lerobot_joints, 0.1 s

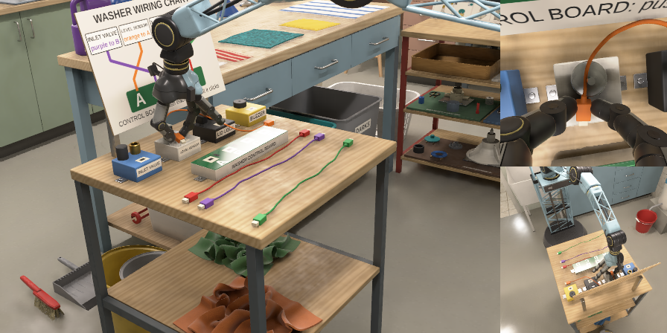R joints -12 73 -19 43 12 55 106, 1037 67 66, 21 -11 -97, -24 -97 6, 13, tips 0 -19 176, 30 115 164, 0 18 178, -30 117 164. Torso joints 580. Base. Camera 40 1140 619, 53 -74 -41, -82 -57 -5
{"j1.pos": -12.5, "j2.pos": 72.6, "j3.pos": -18.8, "j4.pos": 42.8, "j5.pos": 12.4, "j6.pos": 54.8, "j7.pos": 105.6, "grip.pos": 9, "thumb_x.pos": 0.0, "thumb_y.pos": -19.1, "thumb_z.pos": 175.6, "index_x.pos": 30.3, "index_y.pos": 115.3, "index_z.pos": 164.0, "middle_x.pos": 0.0, "middle_y.pos": 17.6, "middle_z.pos": 177.7, "ring_x.pos": -30.3, "ring_y.pos": 116.7, "ring_z.pos": 164.0, "t1.pos": 580.0, "forward.pos": 0.0, "left.pos": 0.0, "turn_left.pos": 0.0}

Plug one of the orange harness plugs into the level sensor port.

{"j1.pos": -12.7, "j2.pos": 72.1, "j3.pos": -19.1, "j4.pos": 43.2, "j5.pos": 12.2, "j6.pos": 54.9, "j7.pos": 105.8, "grip.pos": 0, "thumb_x.pos": 0.0, "thumb_y.pos": -12.5, "thumb_z.pos": 173.7, "index_x.pos": 30.3, "index_y.pos": 107.3, "index_z.pos": 169.1, "middle_x.pos": 0.0, "middle_y.pos": 8.0, "middle_z.pos": 174.7, "ring_x.pos": -30.3, "ring_y.pos": 109.0, "ring_z.pos": 169.5, "t1.pos": 580.0, "forward.pos": 0.0, "left.pos": 0.0, "turn_left.pos": 0.0}
